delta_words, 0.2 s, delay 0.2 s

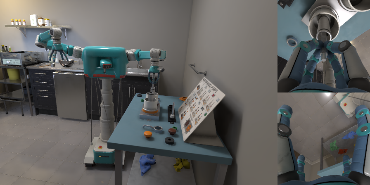R -664 162 1372, 0 100 0, 100 0 -1, 126, tips 0 -73 123, 72 0 123, 0 72 123, -72 0 123. L 123 282 1197, -1 100 1, -14 1 -99, 6, tips 0 9 122, 9 0 122, 0 -11 122, -11 0 122. Base. Camera 500, 1 29 96, 100 -4 0

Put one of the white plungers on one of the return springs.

R right 0 L down 9 tipaway 0 close 6t500481487i472499479m499530477r529499477 B500500500
